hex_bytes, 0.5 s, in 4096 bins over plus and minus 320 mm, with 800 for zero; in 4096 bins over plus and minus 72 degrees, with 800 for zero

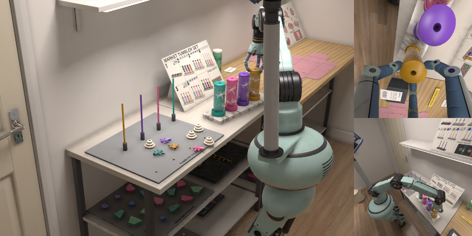R 412 864 2341, -2 100 -1, -60 0 80, 51, tips 0 -33 146, 29 18 146, -28 17 146. Base. Camera 1057, 0 44 90, 100 0 0

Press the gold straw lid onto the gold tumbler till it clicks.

7FE80086D800800800C09800800800800800800800800800800800800
